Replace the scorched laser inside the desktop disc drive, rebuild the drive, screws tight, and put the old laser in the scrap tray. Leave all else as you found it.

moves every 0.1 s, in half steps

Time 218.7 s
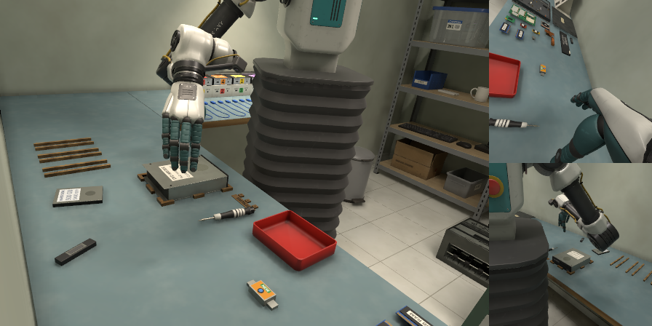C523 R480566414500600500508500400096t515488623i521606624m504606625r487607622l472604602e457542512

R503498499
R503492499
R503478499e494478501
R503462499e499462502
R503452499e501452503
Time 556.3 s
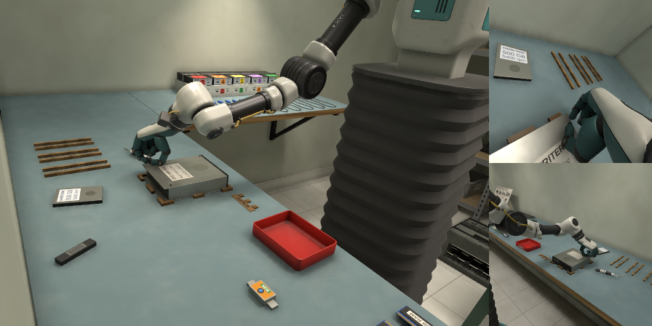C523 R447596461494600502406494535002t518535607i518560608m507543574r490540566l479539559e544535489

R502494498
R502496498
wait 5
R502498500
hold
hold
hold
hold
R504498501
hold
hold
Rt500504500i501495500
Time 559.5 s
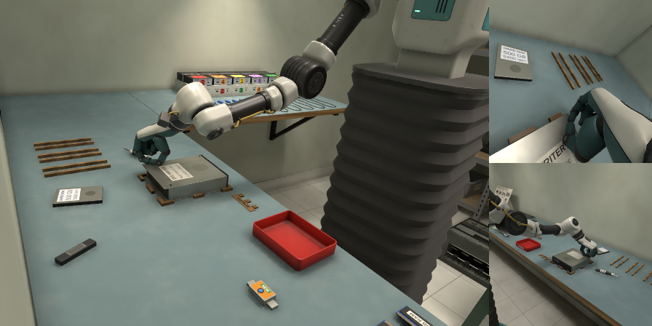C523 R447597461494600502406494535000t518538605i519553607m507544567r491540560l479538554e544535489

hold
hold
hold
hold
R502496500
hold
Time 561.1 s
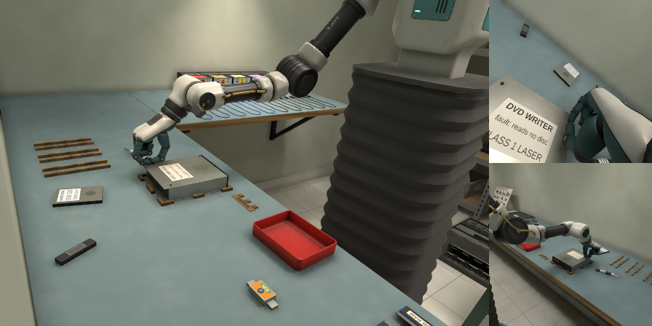C523 R447597460496600496419494442000t518538605i519552608m507544567r491540560l479538554e542537507

R498496500500436500500t500502499
R500496500498460500500
hold
Ri500498499
hold
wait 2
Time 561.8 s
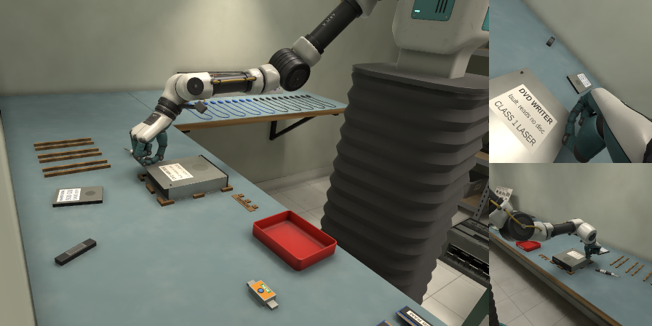C523 R447597460497600495435494424000t518538605i519552608m507544567r491540559l479538554e536534509

R500494502
hold
hold
R498494502
R498492504
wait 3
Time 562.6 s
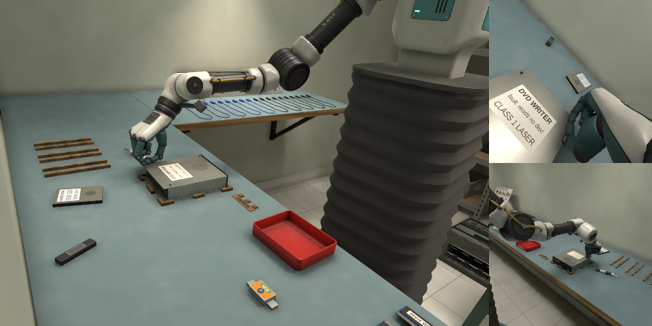C523 R447596460497600495435494424000t518537606i519552608m507544567r491540559l479538554e536534509

R502498500
R502500498
R502500498
hold
hold
Rt500501499i500499499
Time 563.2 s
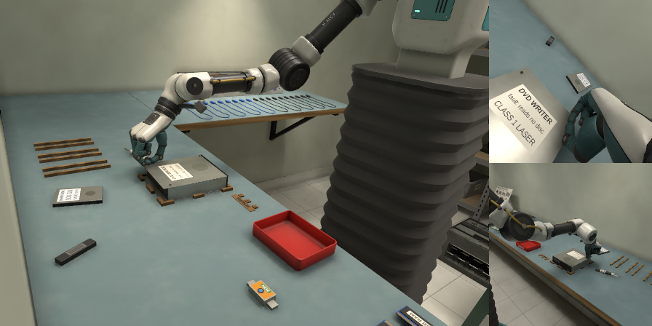C523 R447597460497600495435494424000t518537606i519552608m507544567r491540559l479538554e536534509

Rt500500501i500499500
Rt500498500i500502500
Rt500495501i499505500
hold
Rt500498500i499505500m500500502r500500501l500500501
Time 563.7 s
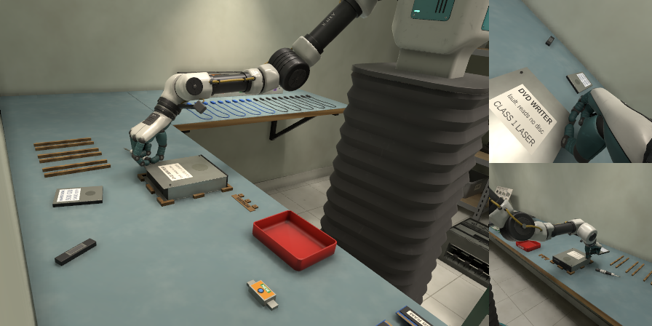C523 R447597460497600495435494424001t518534606i519556608m507544567r491540559l479538554e536534509

hold
Rm500500501r500500501
Ri500501500
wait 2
R504496501502500500500
R504494501
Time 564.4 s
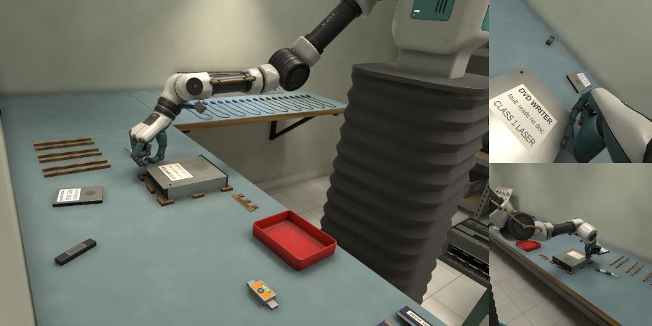C523 R447597460497600496435495424003t518534606i518559608m507544569r491540560l479538555e536534509

R504494501502500500500
Rt500501500m500500502r500500502l500500501
Rm500500504
Rm499500504r500500502l501500502
Rt500501501r500500502
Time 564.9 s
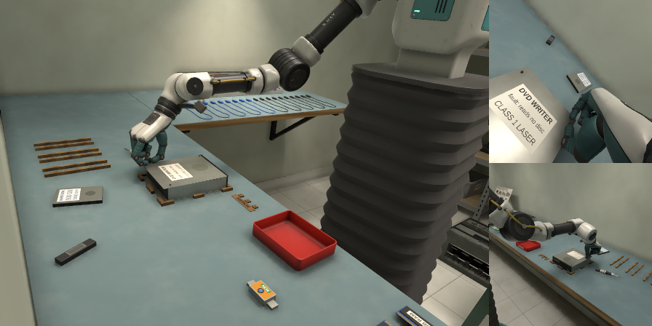C523 R447597460497600496435495424002t518535606i518559608m506543573r491540563l479537557e536534509

Rm500500502r500500502
R502498500r500500502l500501501
Rm500500501
Rr499500502l500501501
Rt499499500r499501501
Rl500501501
Rt499504500i500495500
Rl500500501
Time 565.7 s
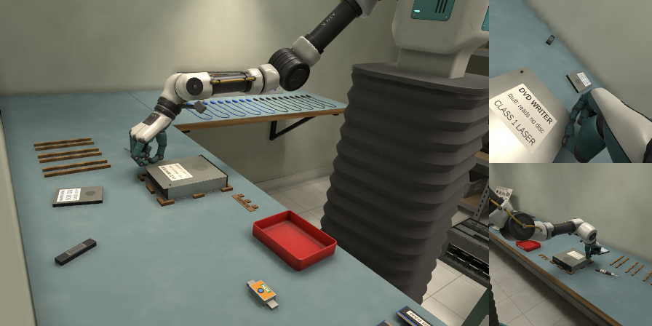C523 R447597460497600496435495424000t517537606i518557608m506543574r490540566l479539559e536534509

Ri501495500
Rt500497500i500495500
R502498498t500499499i500499499
Rt501502498i501498498m500500497r500500497l501501498
Rt501504498i501497498
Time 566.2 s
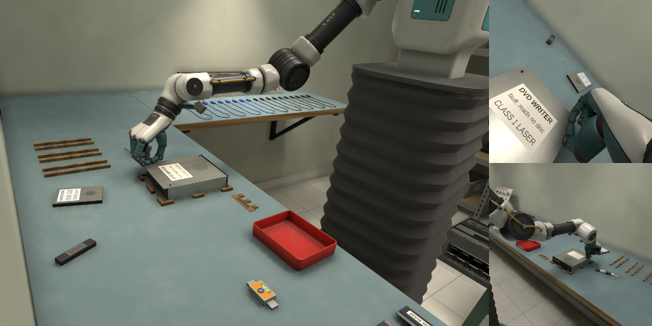C523 R447597460497600496435495424000t517537605i519553607m506543572r490541564l479539558e536534509

Rm500500497r500500497l501500497
Rm500500497r500500497l500500498
Rm500500497l500500498
Rm500500497r500500497l500500498
R504500501m500500497l501501498
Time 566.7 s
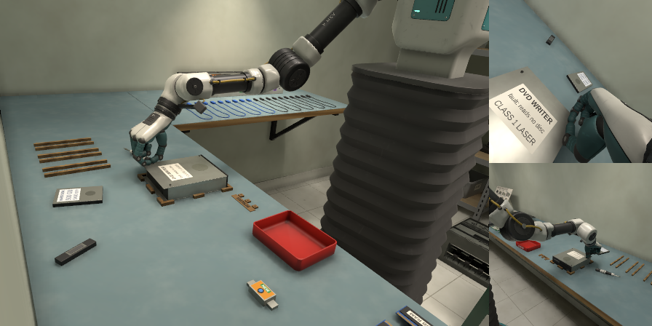C523 R447597460497600496435495424000t518538605i520552607m506543567r490540560l479540555e536534509

Rt500502500i500499499r500501498l500501498
R504498501t500501501i500499500m500501499
Rm500501501r500501500
Rt501501500i500498499
Rt501502499m501500500r500501500
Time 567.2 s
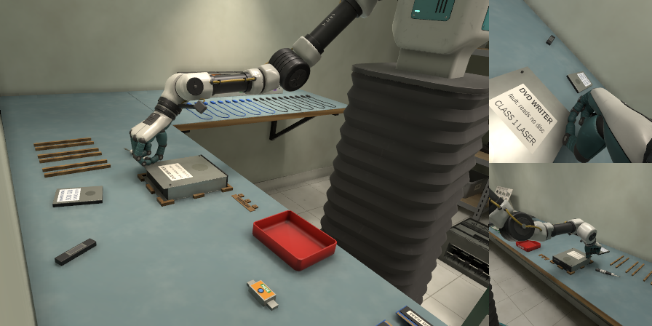C523 R447597460497600496435495424000t517538605i519553607m506544567r490541559l478541553e536534509

Rt500503499i500497498m500500499r500501499
Rm500500498
Rr500500499l501499500
Rt501502500
hold
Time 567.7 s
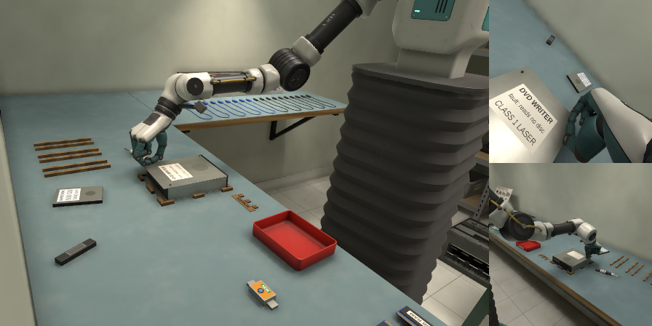C523 R447597460497600496435495424000t517538605i519553607m507544565r490542558l479540553e536534509

hold
hold
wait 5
R502496500
hold
hold
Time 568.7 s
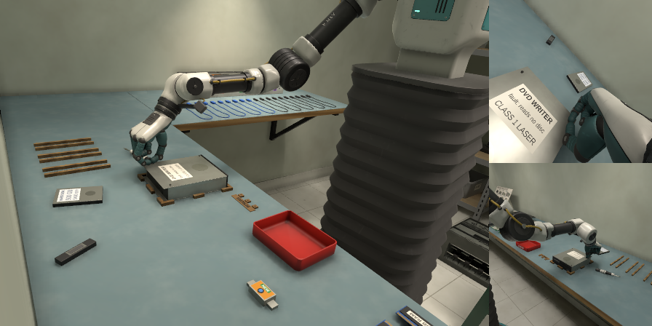C523 R447597460497600496435495424000t517538606i519553607m507544565r490542558l479540553e536534509

hold
R502498498
hold
hold
Rt500501500i500499499
Rt500499500i500499500
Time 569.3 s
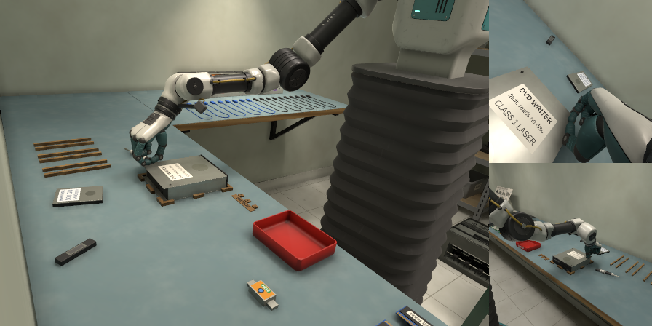C523 R447597460497600496435495424000t517538606i519553607m507544565r490542558l479540553e536534509

Rt500498500i500502500
Rt500496501i499504500
R502498500
Rt500498500i500502500
Rt500498500
Rt500498500
hold
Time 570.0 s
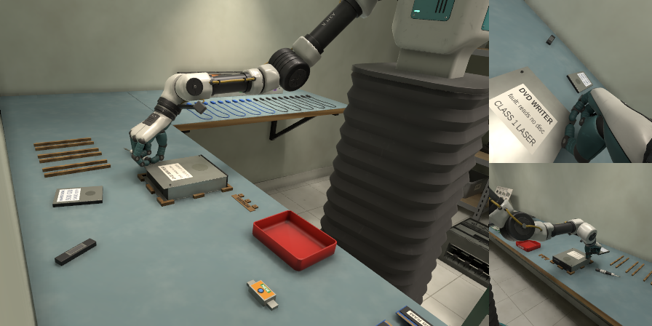C523 R447597460497600496435495424002t517534605i519556607m507544565r490542558l479540553e536534508

hold
R504494501t500499501
R504492501i499501500
R502492500
R500494502t500502500i499502500m500500502r500499502l500500502
Ri500502500m500501504r500498503l500499504
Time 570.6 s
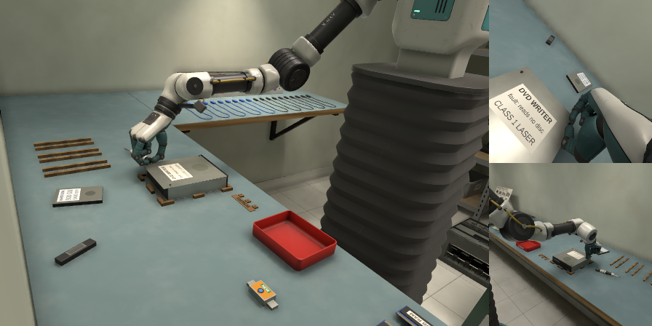C523 R447596461497600496435495424003t517534606i518557607m507544565r490542559l479540554e536534509

Rt500501500m500500503r500497504l500499503
Rm500498505r500498503l500499502
Rm500499505r500500502l500500502
Rm500500505r500500502
Rm500500502
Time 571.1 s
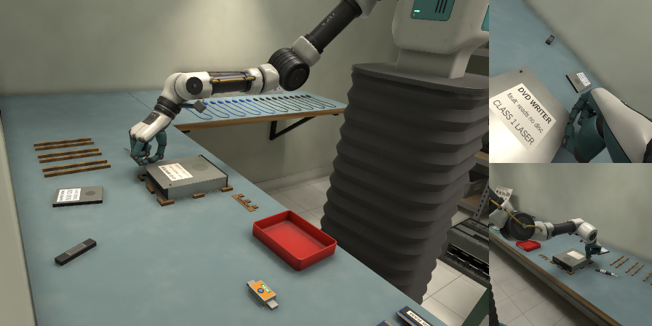C523 R446596461497600496435495424002t517535606i519559607m507543573r490539564l478539558e536533509

Rm499500502r500500502l500500502
Rr500501501
Rr500501501
Rr500501501
hold
hold
R502498498
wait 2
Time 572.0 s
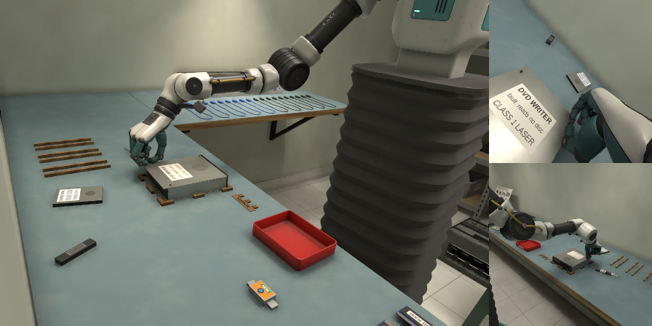C523 R446597460497600496435495424002t517535606i519559607m506543574r490540566l478539560e536533509

hold
hold
R502498500
hold
R504498501
Rt500500501
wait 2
Rt500504501i500496501
hold
Rt500503500i500495500
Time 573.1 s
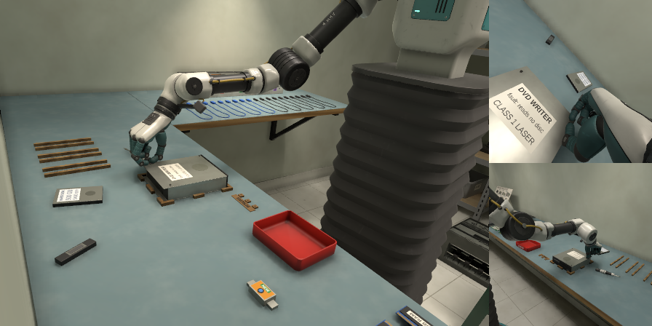C523 R447597461497600496435495424000t517537607i519557608m506543574r490540566l478539560e536533509

Rt500497500i500495500
Rt500499499i500499499
R502498498t501501498i501498498m500500497r500500497l501501498
Rt501504498i501497498
Rm500500497r500500497l501501497
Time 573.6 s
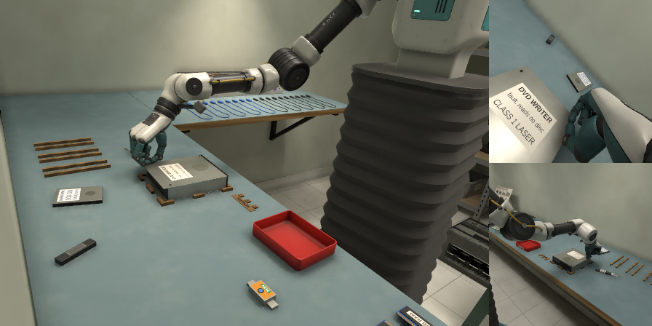C523 R447597461497600496435495424000t518537605i520553607m506543572r490540564l479539558e536533509

Rm500500497r500500497
Rm501500497r500500497l500500498
Rm501500497r500500497l500500498
Rt500502500m500500498l501499500
Rl501499500
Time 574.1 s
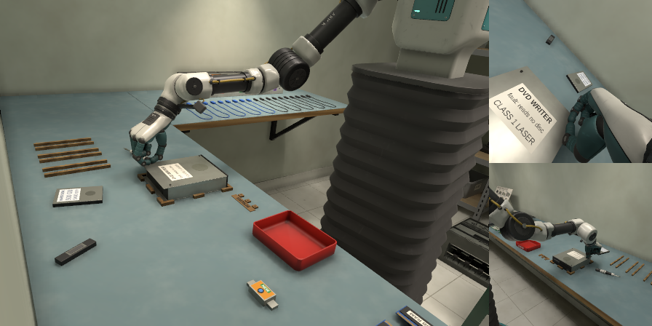C523 R447597461497600496435495424000t518538605i520553607m507543568r490540560l479540555e536533509

Rl501499500
hold
Rl501499499
hold
hold
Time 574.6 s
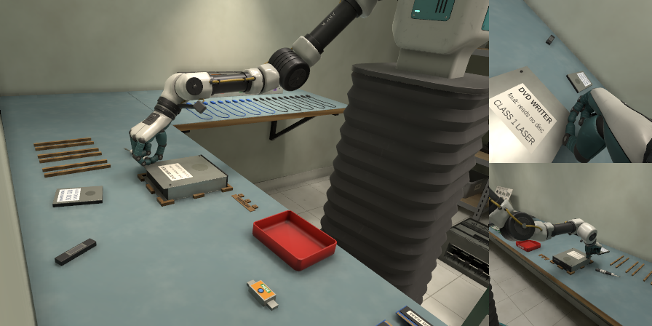C523 R447597461497600496435495424000t517538605i520553607m506543568r491540560l480538555e536533509

hold
hold
hold
R502494500
hold
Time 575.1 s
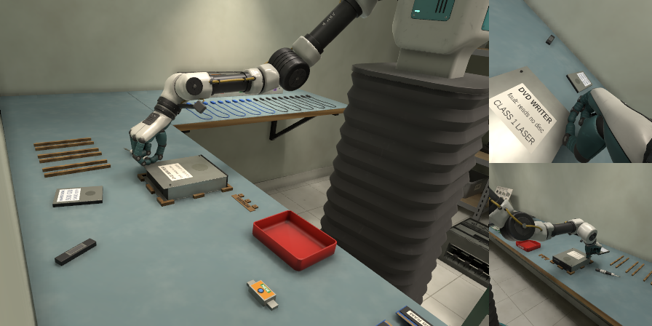C523 R447597461497600496435495424000t517538606i520553607m506543568r491540560l480538555e536533509

R502492500
R502490498
hold
hold
hold
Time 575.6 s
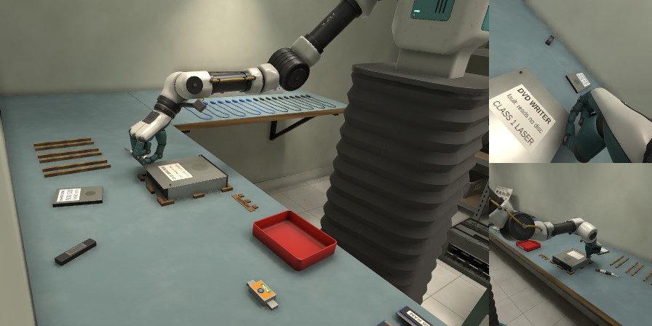C523 R446596461497600496435495424000t517538606i520553607m506543568r491540560l480538555e536533509

Rl499500500
hold
R504492501
R504486501
R502482500
R502484500
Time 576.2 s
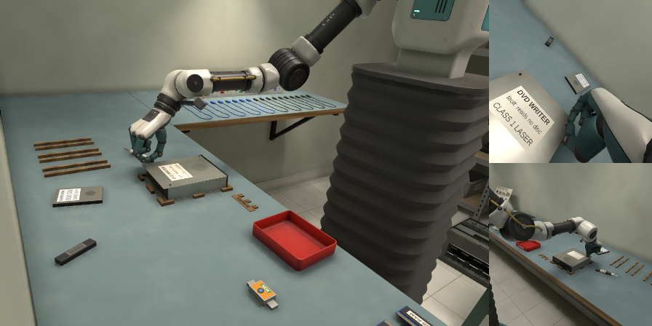C523 R446594461497600496435495424000t517538606i520553607m506543568r491540559l479538555e536534510

R502488500
hold
hold
hold
R533484492500486500500
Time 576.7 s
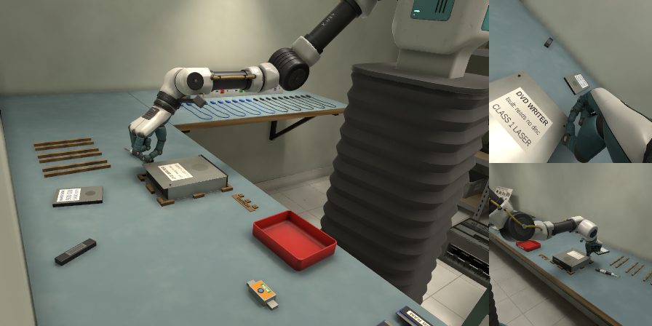C523 R447593460497600496436495424000t517538606i520553607m506543568r491540559l479538555e536534510

R565472484500470500500
R587478479500458500500
R598488474500452500500
R603496471500448500500
R603498471500448500500
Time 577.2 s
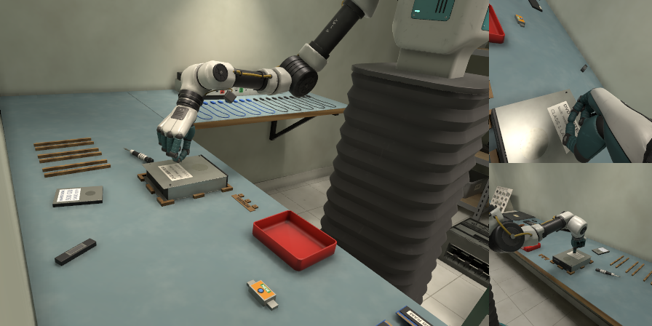C523 R470590454498600496471495405000t517538606i520553607m506543568r491540559l479538555e545539518

R605498471498448498500
R605498471498448498500
R602498473500448500500
R605498471500448500500
R598502472500450498500
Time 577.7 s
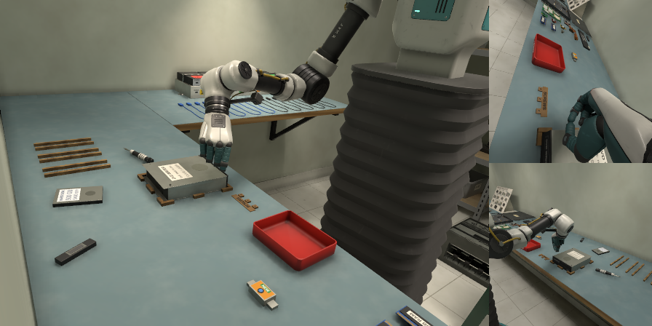C523 R497590447500600495516495401000t517538606i520553607m506543568r491540559l479538555e554544518

R588514475500454498500
R554548485500472498500
R523574493
R504556499
hold
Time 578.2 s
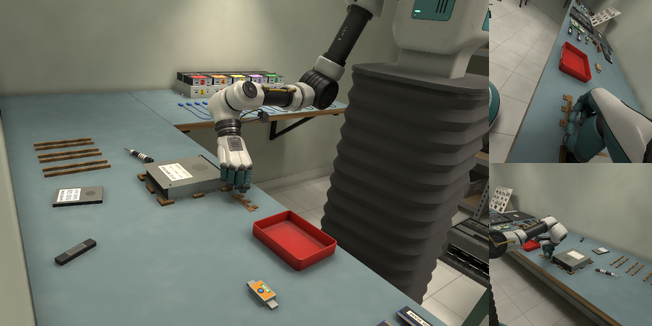C523 R506602445502600495533495406000t517538606i520553607m506543568r491540559l479538555e560547512

hold
hold
R510502497
R513504496
R510504497
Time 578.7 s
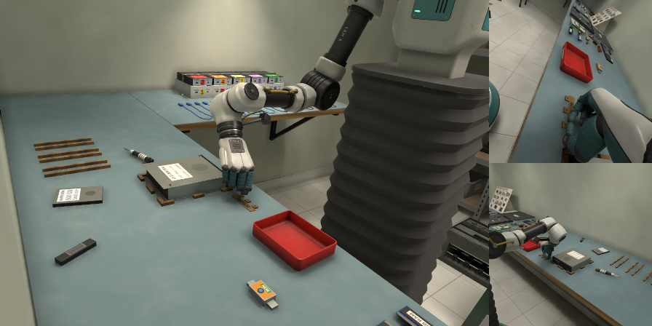C523 R507603444502600495532495406000t517538606i520553607m506543568r491540559l479538555e561547512

R504502499
hold
hold
R500498498
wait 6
R500498500
hold
hold
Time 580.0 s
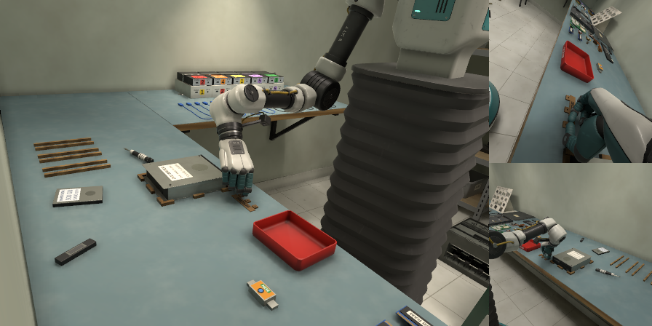C523 R507604444502600495532495406000t517538606i520553607m506543568r491540559l479538555e561547511

hold
hold
hold
R502498498
hold
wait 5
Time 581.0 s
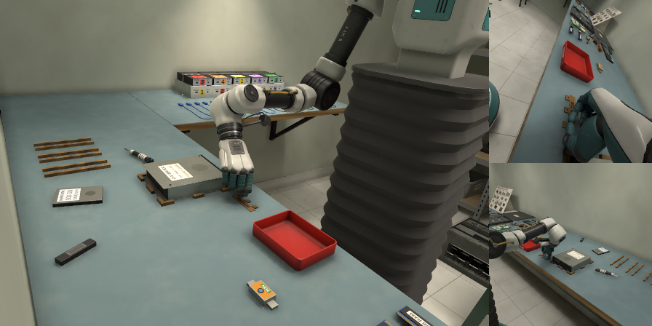C523 R507604444502600495532495406000t517538606i520553607m506543568r491540559l479538555e561547511

R500498498
hold
hold
hold
R502496500
